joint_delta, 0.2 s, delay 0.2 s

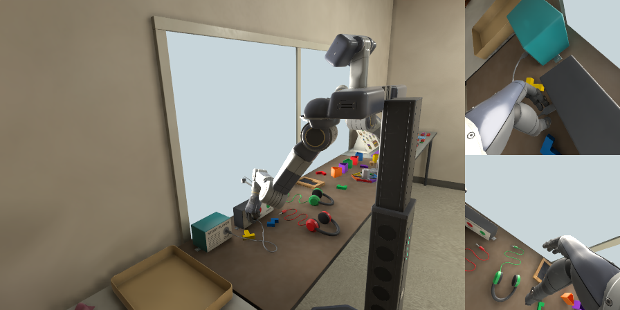R joints 93 74 -46 123 84 -101 20, 348 -363 1229, 0 0 -100, 100 0 0, 96, tips 15 -12 123, 21 106 124, 4 106 125, -13 107 122, -28 104 102. L joints 10 36 -60 61 18 -94 132, 484 92 820, 1 -34 -94, 2 -94 34, 19, tips 14 -28 124, 24 -61 126, 7 -63 125, -10 -43 56, -22 -42 51. Torso joints 702. Base. Camera -294 1020 1489, 68 -69 -25, -72 -69 -7

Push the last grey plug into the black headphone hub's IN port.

L499500500499500500500495t501495500i499503500m500503500r500503510l501503509
